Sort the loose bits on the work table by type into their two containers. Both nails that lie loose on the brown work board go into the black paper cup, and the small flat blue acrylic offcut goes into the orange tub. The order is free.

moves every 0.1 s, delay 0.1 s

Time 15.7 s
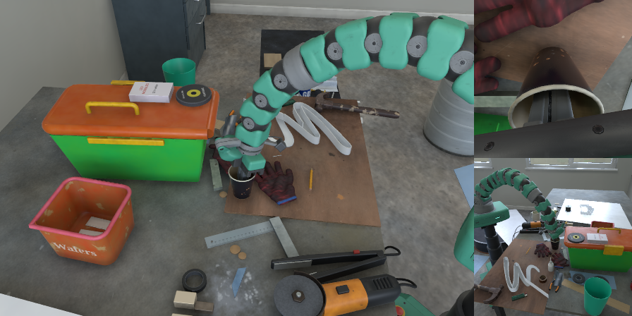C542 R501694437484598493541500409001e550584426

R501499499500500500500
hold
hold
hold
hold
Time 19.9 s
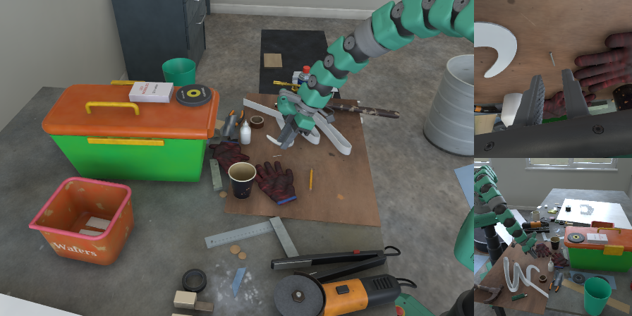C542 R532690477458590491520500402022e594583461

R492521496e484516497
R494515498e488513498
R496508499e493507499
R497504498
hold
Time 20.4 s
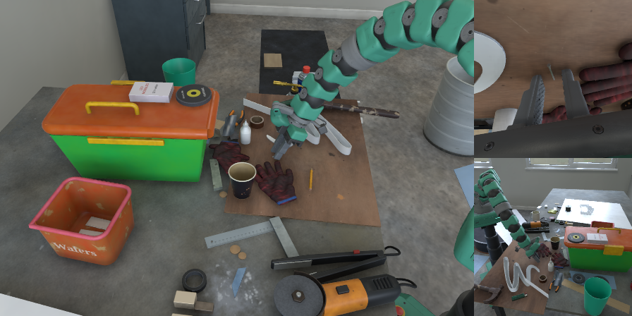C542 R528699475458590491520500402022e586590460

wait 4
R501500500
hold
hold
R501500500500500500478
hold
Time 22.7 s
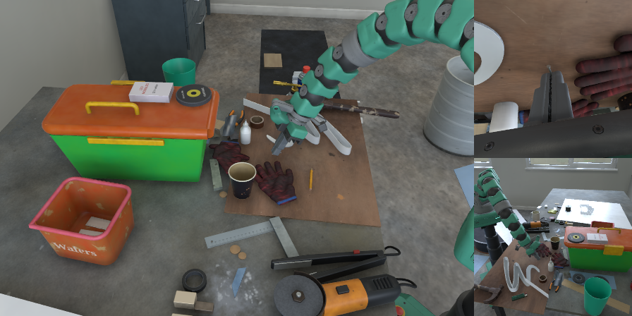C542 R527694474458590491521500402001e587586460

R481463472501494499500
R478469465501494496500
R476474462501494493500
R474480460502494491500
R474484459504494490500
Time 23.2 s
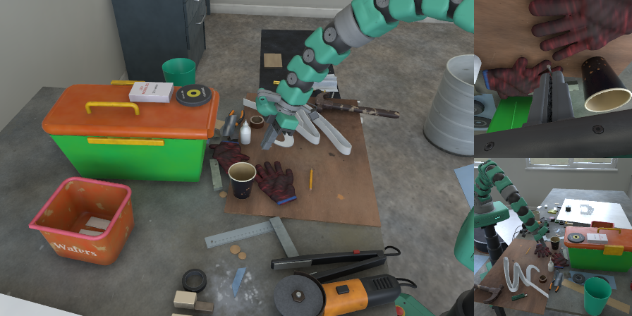C542 R517677459465593488531500405002e577570449

R475489459504494490500
R476492463504495491500
R481496472503496493500
R488499481502498496500
R495500491
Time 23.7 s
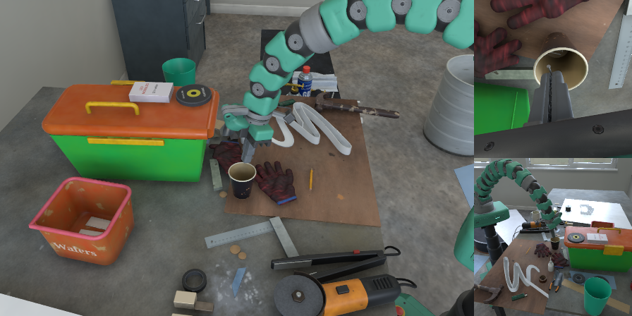C542 R504672439483598493540500408001e557565428

hold
R501499500
hold
hold
R500503500
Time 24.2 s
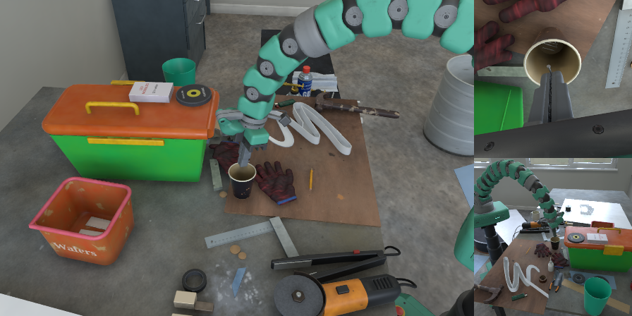C542 R502673437484598493540500409001e555566426

R500509500
R500518499
R500524499500499500500
R499528500
R498528500
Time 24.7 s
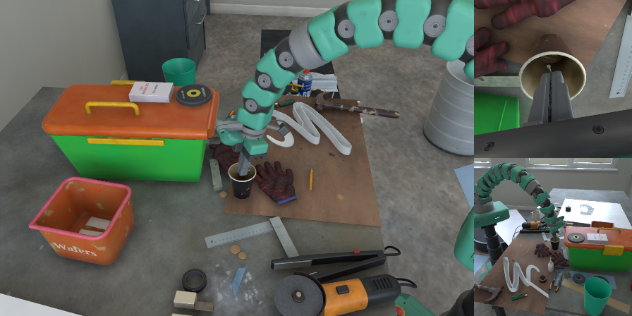C542 R502682437484598493541500409001e553572426

R499526499
R500522499
R501513499
R500506498500500500510
R500502499500500500509
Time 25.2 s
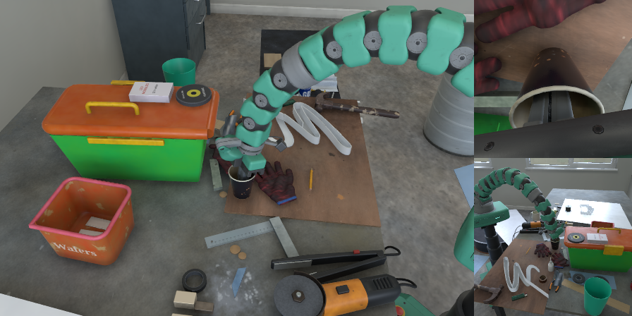C542 R502694437484598493541500409001e549582427

hold
hold
hold
hold
hold
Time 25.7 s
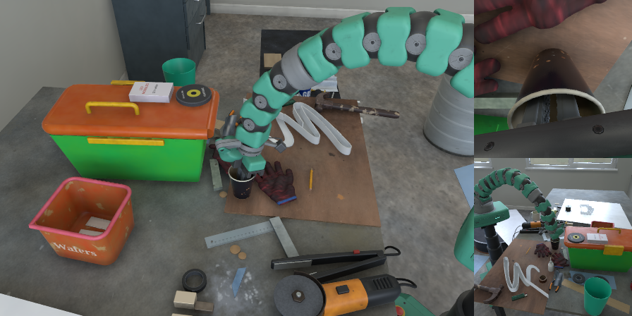C542 R502694437484598493541500409009e549583427

hold
R501491499
R501482500
R502470500
R502460499
R501456494499497502500
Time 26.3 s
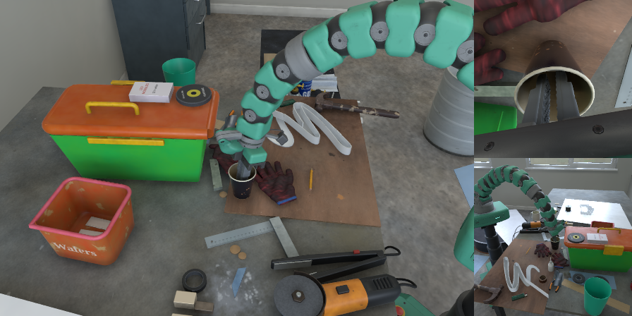C542 R502685437484598493541500409009e551577427

R500460487498494503500
R499469476497491505500
R498481464496487507528
R498491456494485508500
R499497453493485508500
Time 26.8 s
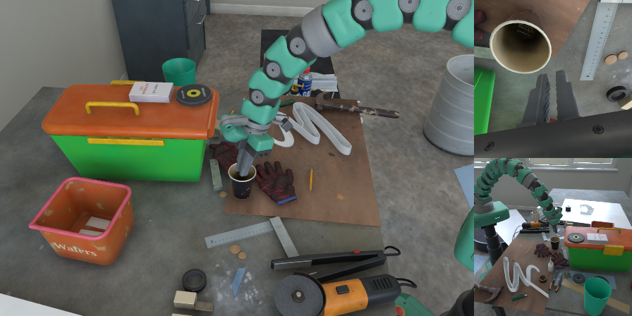C542 R501670424477596485556500417020e557563423

R499503451493484507500
R499507450494483506500
R499510449495483504500
R500513449497483502500
R500517449499483501500
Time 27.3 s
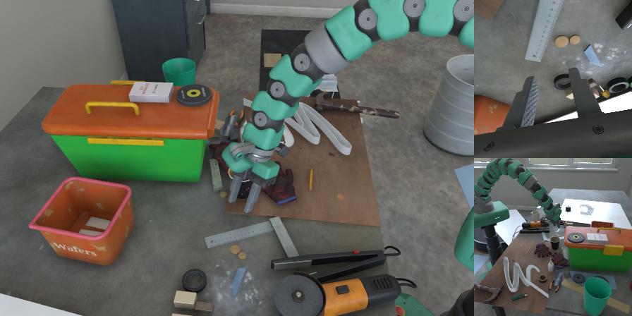C542 R500673398474591468578500437037e558566418

R500519450499482500500
R500523455499483500500
R499524462500485501500
R500521473500488501500
R500515483499492500500
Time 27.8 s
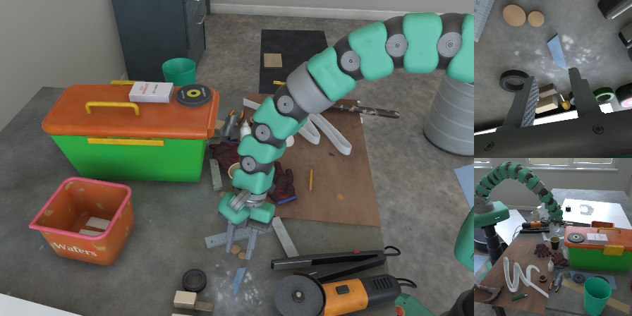C542 R500686374485591461593500464037e549577403

R500506493499496500500
hold
hold
R500499500
R500500500
R500504498
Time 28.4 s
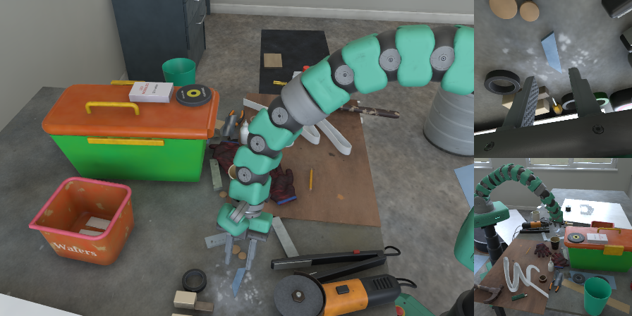C542 R500688372487590459595500469037e547581399

R500509496500501500500
R499516494
R499521493500501500500
R498520493
R498513494
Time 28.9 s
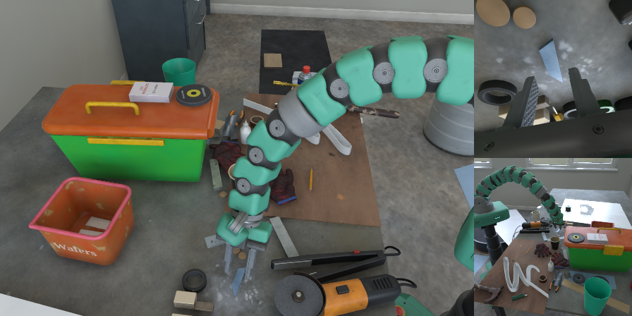C542 R499696369487590459595499468037e545587397

R499508496
R500504497
hold
hold
R501500499500501500463
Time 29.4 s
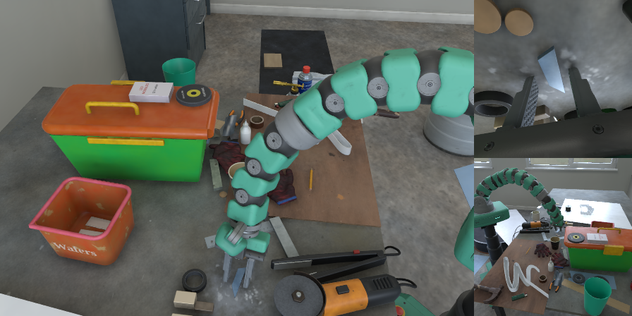C542 R498700368487590459595500468037e544591394

hold
hold
hold
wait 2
R500496499
R499490500500502500500
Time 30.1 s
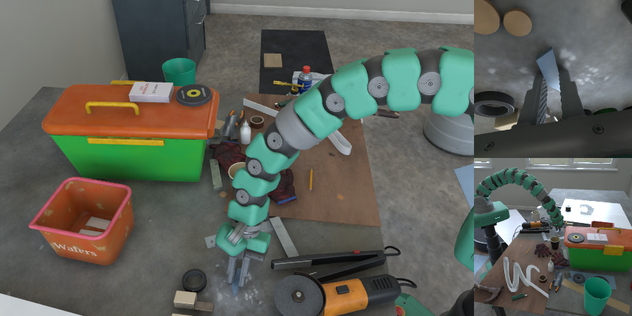C542 R499700368486590460594500467016e544591395

R494480502499506501500
R488473504497510502500
R480470507495513502500
R474470509495516502500
R470473511495518503500
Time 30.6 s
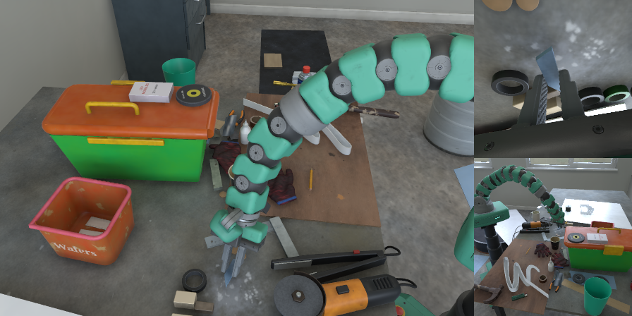C542 R494690369479588458589500454016e546584398

R468476512495518504500
R466479513496518504500
R465480513496518504500
R465481513496518505500
R464481514497518505500
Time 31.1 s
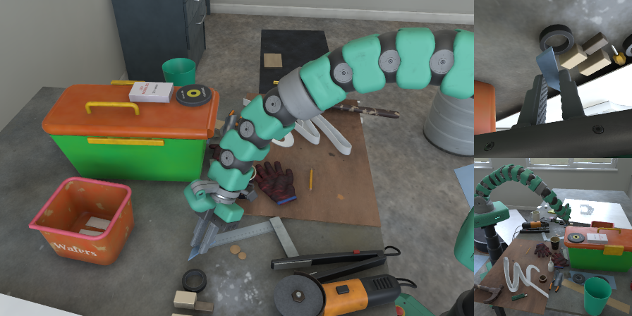C542 R476678376461583461569499428016e546581399

R464482515497518505500
R465483515497518506500
R464484515498518506500
R463483515498518506500e494507487
R463484515498518506500
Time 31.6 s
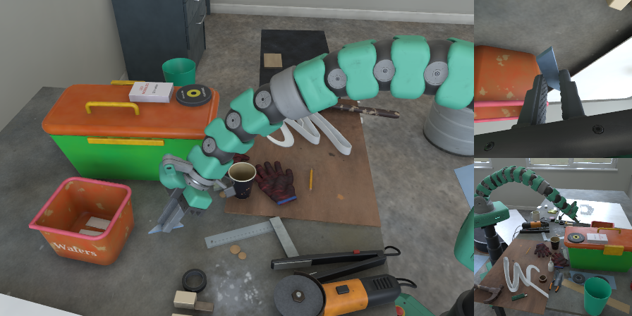C542 R456669385442577473542499409016e543582396

R464486517499518506500
R463486517500518506500
R463486517500518507500
R463487517500518507500
R465490517500518506500
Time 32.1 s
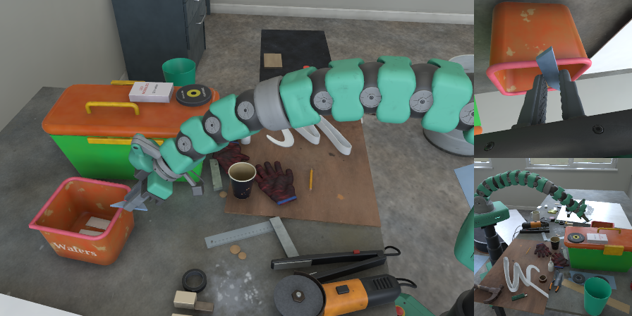C542 R436661394429570492510500401016e536587389

R470490514501515506500e488530482
R477494511502512505500e490530486
R480495511501510505500e491532491
R482496509501509504500
R486498508501507503500
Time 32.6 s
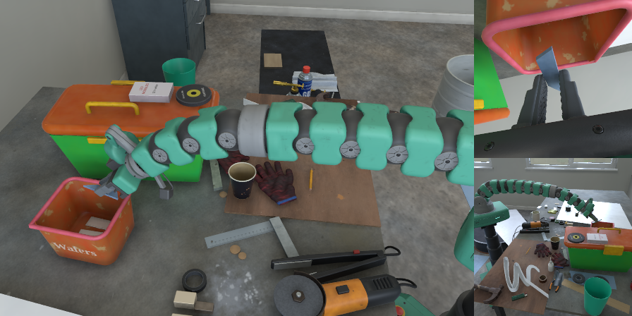C542 R421658401424564511485500401016e529603382

R491500505501505502500
hold
R500497499500501501500
hold
hold
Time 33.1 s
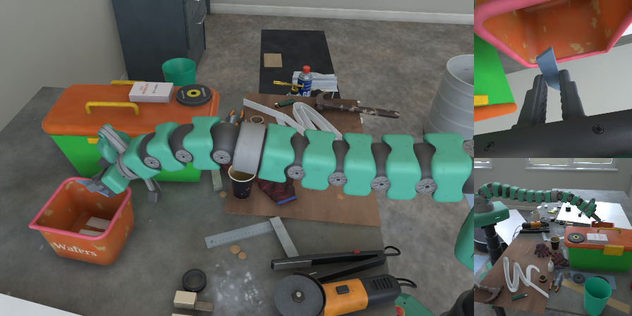C542 R417657404423562518477500403016e527616382

R499504500
R498510500
R498520501
R498527500
R498529501
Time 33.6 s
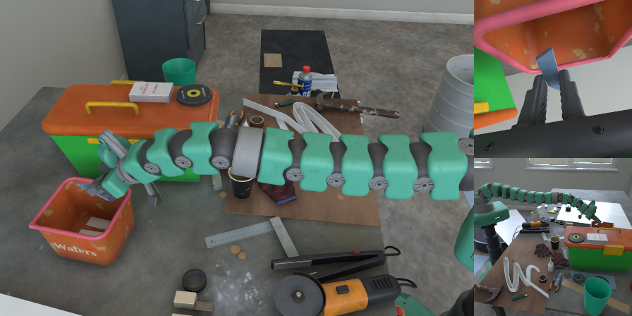C542 R416662404423562518477500403016e526619383

R500526500
R501518499
R501509499500500500511
R501502501
hold
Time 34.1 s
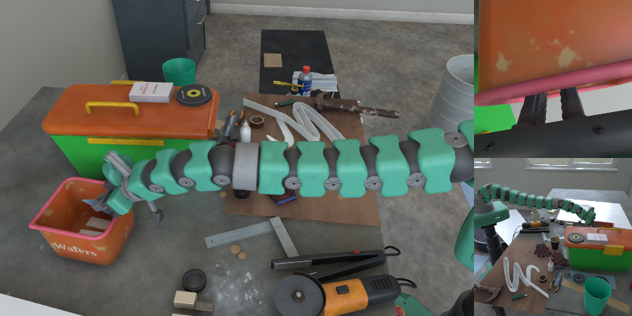C542 R416675404423562518477500403016e526627386

hold
R500499500
R500499499
hold
hold
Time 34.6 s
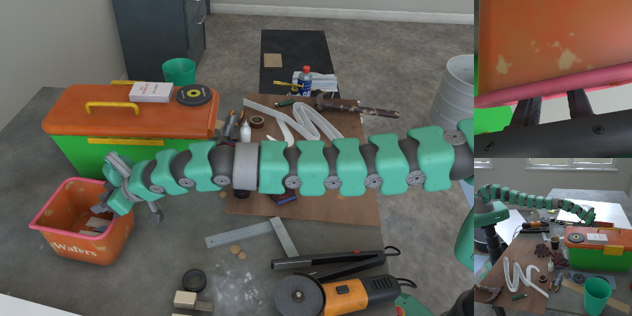C542 R416675404423561518477500403027e526627387

hold
hold
R500492500
R500484500
R501472499
R505464498500500498540
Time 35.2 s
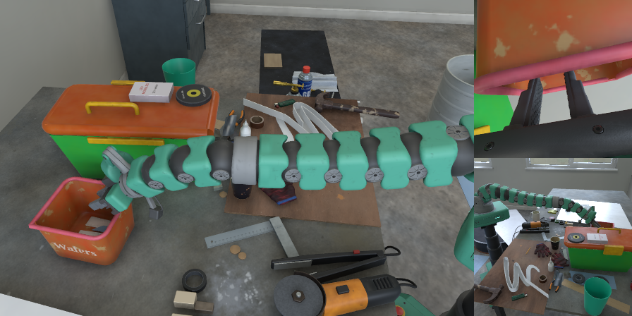C542 R416671404423562518477500403027e526623387

R511458499499500494540
R517457498498500491540
R524459498497500487540
R528460497497500484523
R529464496497500484500
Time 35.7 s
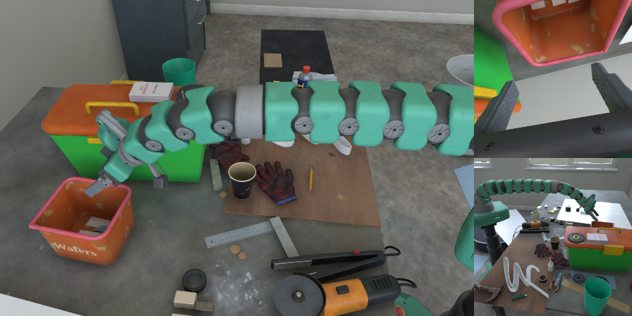C542 R424649403433572516477500403090e527594387

R528470496497500485500
R521477498497500489500
R513486499498500493500
R507494499499500496500
hold
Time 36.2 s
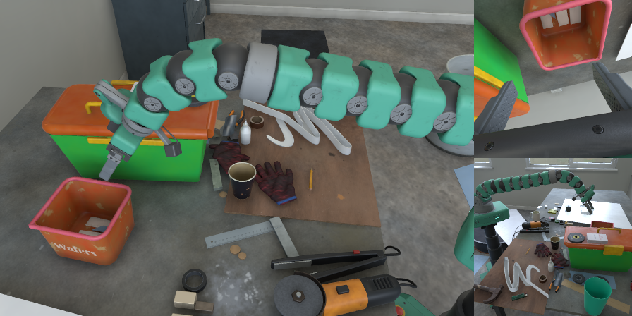C542 R434637402447584512477500403090e530581389

hold
hold
hold
hold
hold
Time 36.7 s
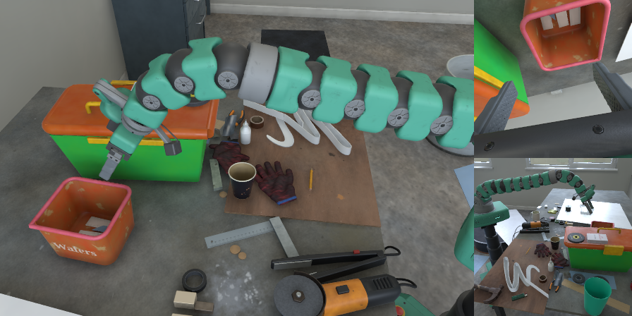C542 R434637402448585512477500403090e529582389

hold
hold
hold
hold
hold
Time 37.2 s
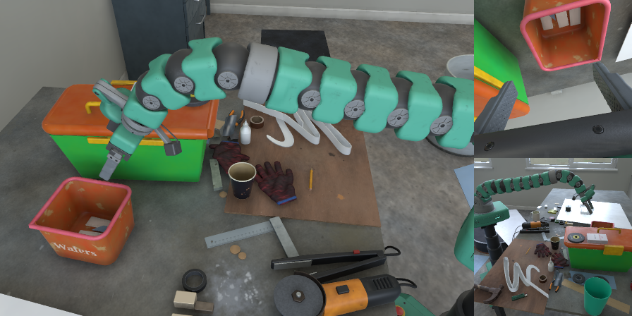C542 R434637402448585512477500403090e529583389

hold
hold
hold
hold
hold
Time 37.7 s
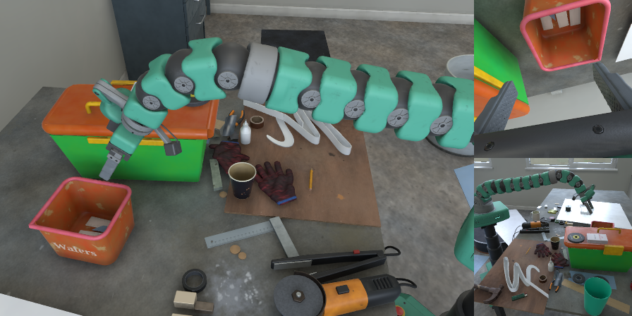C542 R434637402448585512477500403090e529583389

done
